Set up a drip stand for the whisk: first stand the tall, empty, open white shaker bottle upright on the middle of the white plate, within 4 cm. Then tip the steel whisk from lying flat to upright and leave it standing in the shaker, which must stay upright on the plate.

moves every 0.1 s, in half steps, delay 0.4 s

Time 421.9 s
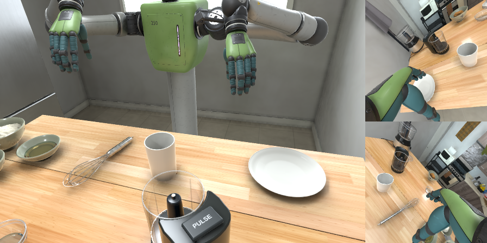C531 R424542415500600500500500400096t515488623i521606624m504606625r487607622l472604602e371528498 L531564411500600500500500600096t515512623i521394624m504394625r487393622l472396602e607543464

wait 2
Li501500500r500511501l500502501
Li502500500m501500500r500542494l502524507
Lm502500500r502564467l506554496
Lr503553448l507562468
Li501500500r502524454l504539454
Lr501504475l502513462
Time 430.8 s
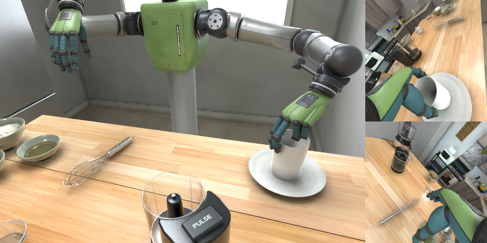C531 R424542415500600500500500400096t515488623i521606624m504606625r487607622l472604602e371528498 L563593376500600500589500545090t515506624i524402625m506401625r490458556l478459551e606552464

Lr500502503l500499503
Lr500501503
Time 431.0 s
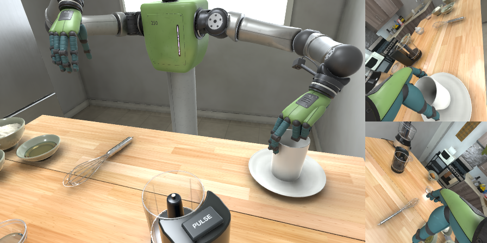C531 R424542415500600500500500400096t515488623i521606624m504606625r487607622l472604602e371528498 L563593376500600500589500545095t515509624i524399625m506398625r490459560l478460554e606552464

hold
L500496500t500502499i500498499m500497500
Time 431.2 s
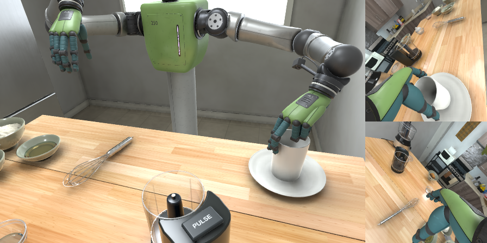C531 R424542415500600500500500400096t515488623i521606624m504606625r487607622l472604602e371528498 L563593376500600500589500545096t515509624i524398625m506398625r490459562l478461557e606552464

L500478500t500503499i500496499m500496500r500499501l501501501
L496456501t500497500i500503500m500504500r500499501
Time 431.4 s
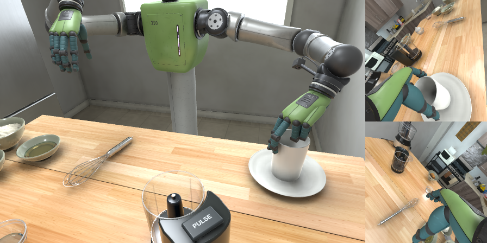C531 R424542415500600500500500400096t515488623i521606624m504606625r487607622l472604602e371528498 L563593376500600500589500545096t515509624i524398625m507398625r490461564l478460559e606552464

L479440504498502500500t500490501i500510501m500511500
L457438510500506500500t500485501i500514501m500513500
L432456518500510500500t500487500i500512500m500513500
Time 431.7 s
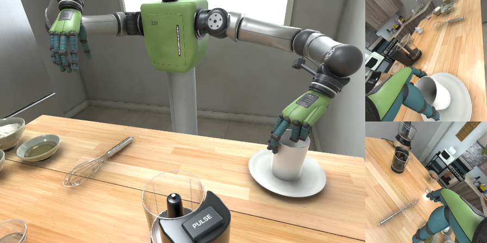C531 R424542415500600500500500400096t515488623i521606624m504606625r487607622l472604602e371528498 L563592376500600500589500545096t515509624i524397625m507396625r490460565l478460559e606552464

L410480522500514500500t500489500i500511500m500512500
L402496525500516500500t500488500i500511500m500512500
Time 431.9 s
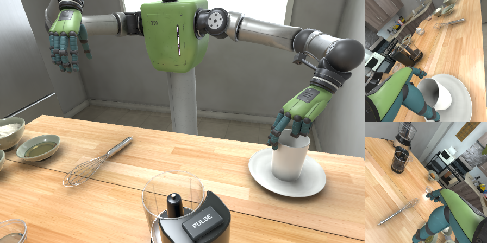C531 R424542415500600500500500400096t515488623i521606624m504606625r487607622l472604602e371528498 L562586376500600500589500545095t515509624i524398625m507398625r490460566l479461560e605551463

L400504524500518500500t500486500i500511500m500512500
L400508526500520500500t500489500i500511500m500512500
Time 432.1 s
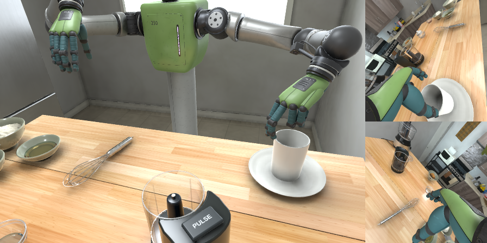C531 R424542415500600500500500400096t515488623i521606624m504606625r487607622l472604602e371528498 L556580377500600500591500542076t515499625i524407626m507407625r490460566l479461560e603552461

L398512526500522500500t500495500i500507500m500506500
L400514524500524500500t500497499l500500499
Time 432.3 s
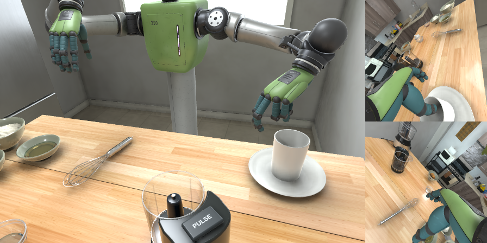C531 R424542415500600500500500400096t515488623i521606624m504606625r487607622l472604602e371528498 L546578380500600499593500537063t515492624i524414626m507414625r490460566l479461560e600556458

L400514524500524500500t500501500i500503500m500502500l500500499
L402514525502524500500t501500500i500501500m499500500
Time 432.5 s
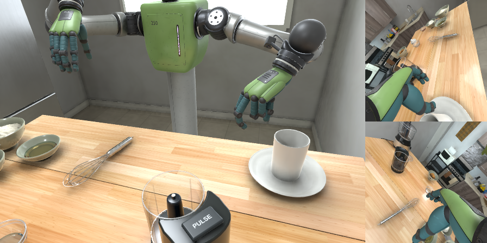C531 R424542415500600500500500400096t515488623i521606624m504606625r487607622l472604602e371528498 L535579383500600499595500530047t515484625i524421626m507422625r490460566l479461560e596560454

L400514524502526502500t501494499i499505499m500504499r500500499
L400516524500526502500t500498500i500502500m500502500r500500501l500500501
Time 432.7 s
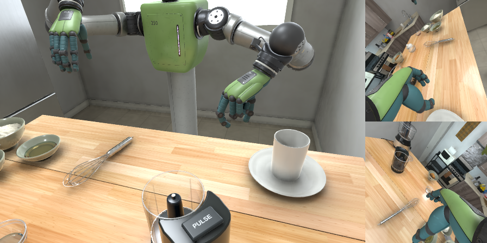C531 R424542415500600500500500400096t515488623i521606624m504606625r487607622l472604602e371528498 L524580385500600499598500522039t515481625i524426626m507426625r490460566l479461560e591564450

L402516527500526500500t500496500i500503500r500500501
L402516527500524500500t500491498i500505499m500505499r500500498l501499498
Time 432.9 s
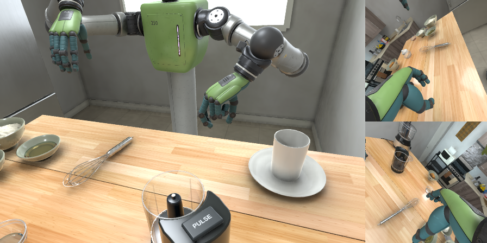C531 R424542415500600500500500400096t515488623i521606624m504606625r487607622l472604602e371528498 L513582388501600499599499513038t515480624i524427626m507427625r490460566l479461559e584567446

L400518524500524500500t500499500i500501500m500501500r500500499l501500500
L402520525500526500500t499502500i500498500m500499500r500500501
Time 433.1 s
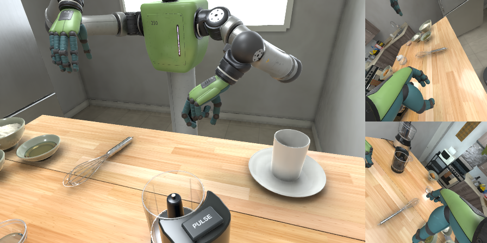C531 R424542415500600500500500400096t515488623i521606624m504606625r487607622l472604602e371528498 L502584391500600500600500503034t516478624i524429625m506428625r490460565l478461559e577570442

L404520525500524500500t499505501r500500502e427508478
L402520525500522502500r500500501
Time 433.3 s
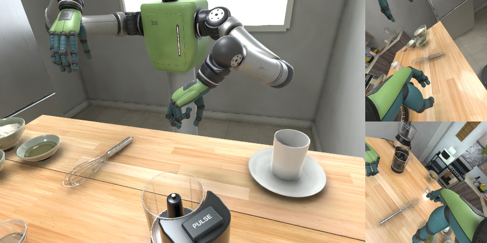C531 R424542415500600500500500400096t515488623i521606624m504606625r487607622l472604602e371528498 L491585394500600500600500493032t515477624i524430625m506429625r490460566l478461560e569573439

L402522525500522502500
L402526525500522500500
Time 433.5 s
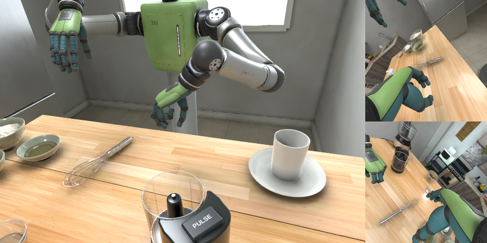C531 R424542415500600500500500400096t515488623i521606624m504606625r487607622l472604602e371528498 L480588396501600500599499484026t516473623i524432625m506431624r490460565l479461559e560574436

L404528525500520500500
L410528522500516502500
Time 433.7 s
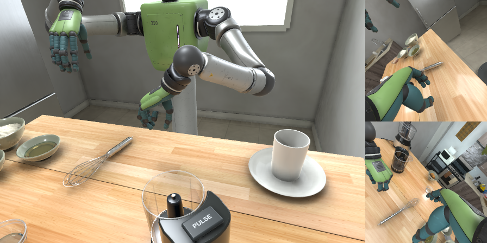C531 R424542415500600500500500400096t515488623i521606624m504606625r487607622l472604602e371528498 L473589398501600500597499477031t515476624i524430625m506430625r490460566l479461560e556575435

L419532520500514502500
L434532516498510500500
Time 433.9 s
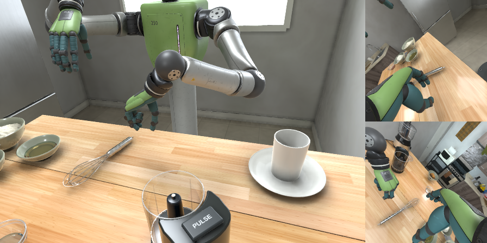C531 R424542415500600500500500400096t515488623i521606624m504606625r487607622l472604602e371528498 L459592402500600500594500467033t515477624i524429625m506429625r490460566l479461560e542576432

L449534513498508500500
L468534508
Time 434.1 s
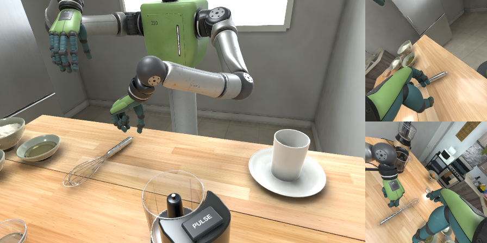C531 R424542415500600500500500400096t515488623i521606624m504606625r487607622l472604602e371528498 L449595404500600500592500460033t515477624i524429625m506429625r490460566l479461560e534576432

L483532505
L493518503
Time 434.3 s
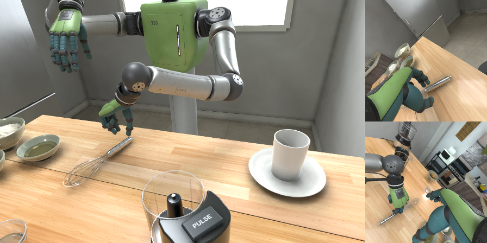C531 R424542415500600500500500400096t515488623i521606624m504606625r487607622l472604602e371528498 L440599406500600500590500456033t515477624i524429625m506429625r490460566l479461560e527577433

hold
hold
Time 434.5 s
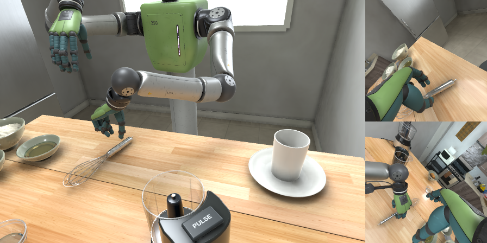C531 R424542415500600500500500400096t515488623i521606624m504606625r487607622l472604602e371528498 L435603407500600500589499454033t515477624i524429625m506429625r490460566l479461560e524578433

L500500498
hold
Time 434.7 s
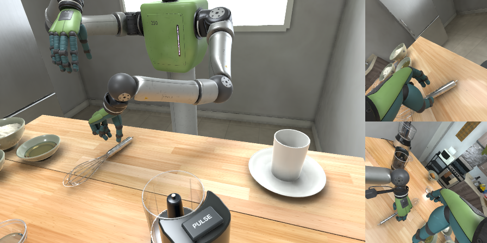C531 R424542415500600500500500400096t515488623i521606624m504606625r487607622l472604602e371528498 L434605408500600500589500453033t515477624i524429625m506429625r490460566l479461560e523578434

L500502500
L504518499500502500500
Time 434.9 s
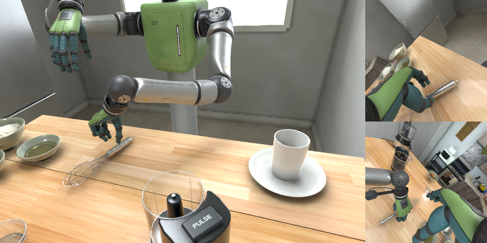C531 R424542415500600500500500400096t515488623i521606624m504606625r487607622l472604602e371528498 L434606408500600499589500454033t515477624i524429625m506429625r490460566l479461560e523579434

L507536495
L505544495
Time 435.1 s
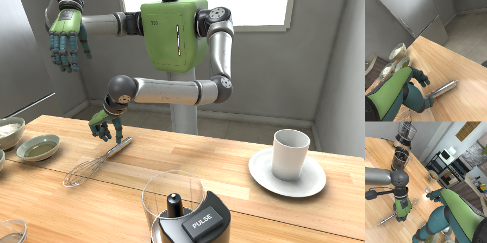C531 R424542415500600500500500400096t515488623i521606624m504606625r487607622l472604602e371528498 L434606408500600499589500454033t515477624i524429625m506429625r490460566l479461560e523579434

L500542498
L500534500
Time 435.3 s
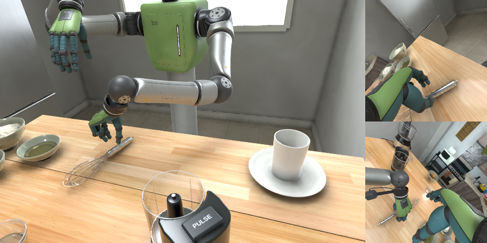C531 R424542415500600500500500400096t515488623i521606624m504606625r487607622l472604602e371528498 L434607408500600499588500453033t515477624i524429625m506429625r490460566l479461560e523579434

L500524502
L500512500
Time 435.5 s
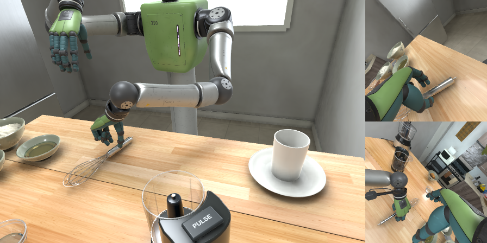C531 R424542415500600500500500400096t515488623i521606624m504606625r487607622l472604602e371528498 L435612407500600499588500453033t515477624i524429625m506429625r490460566l479461560e524581435

L500504500
hold
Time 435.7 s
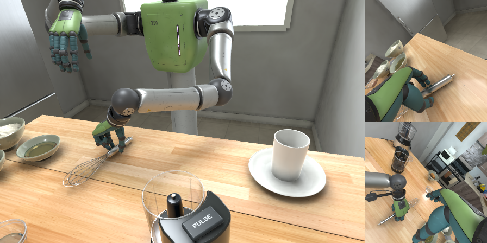C531 R424542415500600500500500400096t515488623i521606624m504606625r487607622l472604602e371528498 L435615407500600500588500453033t515477624i524429625m506429625r490460566l479461560e524582436

hold
L500496500t500496500i500504500m500504500
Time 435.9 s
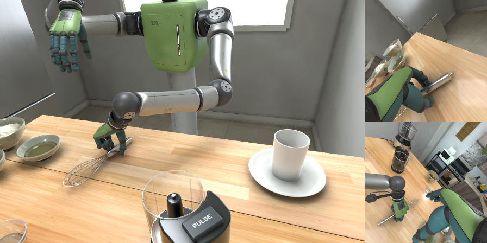C531 R424542415500600500500500400096t515488623i521606624m504606625r487607622l472604602e371528498 L435617407500600499588500453033t515477624i524430625m506429625r490460566l479461560e524583436

L500488500t501493499i500503499m500503499r500500499l500500499
Lt501485496i499507498m500506498r500500497l500500497
Lt502479494i499510497m499509497
Lt499501501i500501501m500502501r500500501l500500501
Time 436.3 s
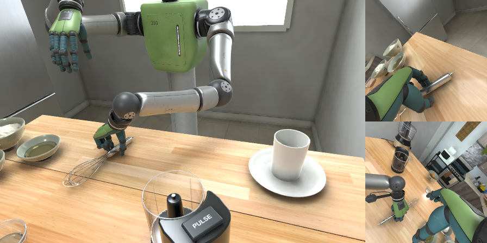C531 R424542415500600500500500400096t515488623i521606624m504606625r487607622l472604602e371528498 L435617407500600500588500453032t515477624i524430625m506430625r490460566l479461560e524583436

Lt500506502i500497501m500498501
Lt500498500i500501500m500501500r500499500l500499500
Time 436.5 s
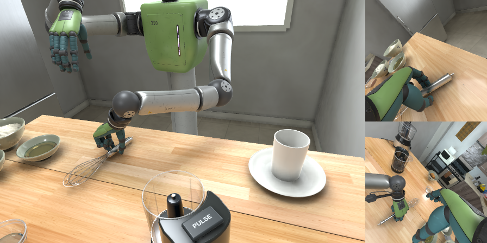C531 R424542415500600500500500400096t515488623i521606624m504606625r487607622l472604602e371528498 L435616407500600499588500453022t516470623i524433624m506433624r490460565l479461559e524583436

Lt502485496i499507498m500507498r500500497l501500497
Lt502481494i499510498m500509497r500500497l501500497
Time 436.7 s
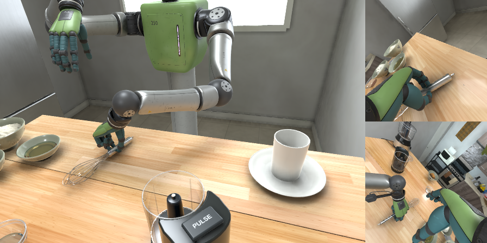C531 R424542415500600500500500400096t515488623i521606624m504606625r487607622l472604602e371528498 L435616407500600499588500453016t516466622i523435624m506435623r490460564l479461557e524583436

Lm500509497r500500497l501499497
Lt501485495i499509498r500500497l501500498
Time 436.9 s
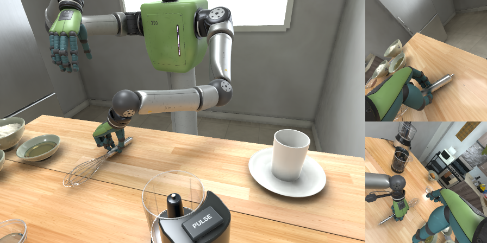C531 R424542415500600500500500400096t515488623i521606624m504606625r487607622l472604602e371528498 L435616407500600499588500453021t515470623i523433625m506434624r490460566l479461559e524583436

L500496500i499509497m499509497l500500498
L502480498r500500497l500500498
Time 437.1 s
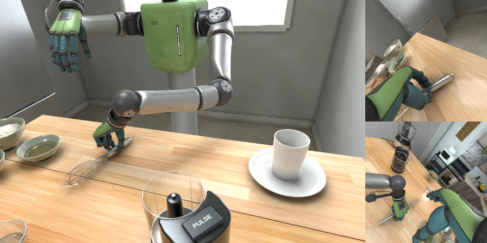C531 R424542415500600500500500400096t515488623i521606624m504606625r487607622l472604602e371528498 L435616407500600499588500453015t516466623i523435625m506435624r490460563l479461557e524583436

L504460499502498500500t501483494l500500498
L513440496506494503500
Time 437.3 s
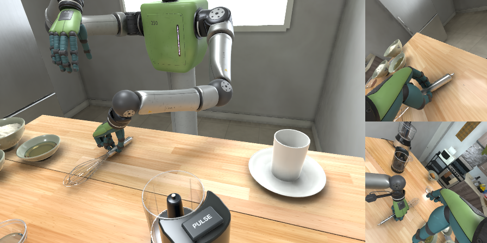C531 R424542415500600500500500400096t515488623i521606624m504606625r487607622l472604602e371528498 L435616407500600499588500453015t516466623i523436625m507436624r490460561l479460555e524583436

L524424492511488506500r500499498l500499498
L537414487516482511500e541480487
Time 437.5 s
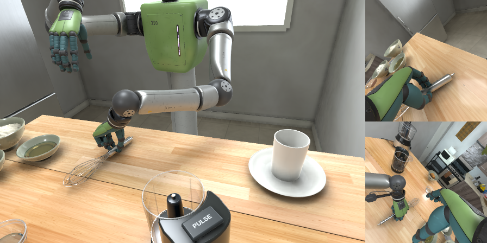C531 R424542415500600500500500400096t515488623i521606624m504606625r487607622l472604602e371528498 L435614407500600499588500453015t516466623i523436625m506436624r490460560l479461554e524582436

L548412484520476514500
L559414480523472517500m500509497r499499499l500499499
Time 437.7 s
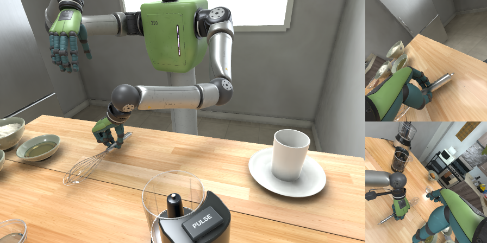C531 R424542415500600500500500400096t515488623i521606624m504606625r487607622l472604602e371528498 L436608407499600501589501455015t515466623i523436625m506436624r490460559l479460553e525580435

L567418480527468517500
L571424479527466519500
